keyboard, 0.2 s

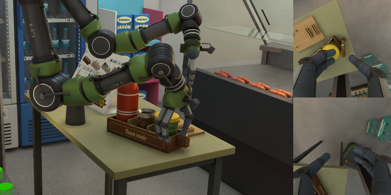R 102 456 1208, 0 100 1, -76 0 -65, 54, tips 0 -37 146, 12 35 147, -12 35 147. L 174 385 1587, 0 100 0, 8 0 -100, 30, tips 0 24 146, 12 -22 146, -12 -23 147. Base. Camera 666, 1 28 96, 100 -5 0

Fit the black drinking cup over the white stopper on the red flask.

R> a18 f1 w32 q7 z40 thumb 0 -11 0 index 0 11 0 middle 0 10 0 L> d15 w33
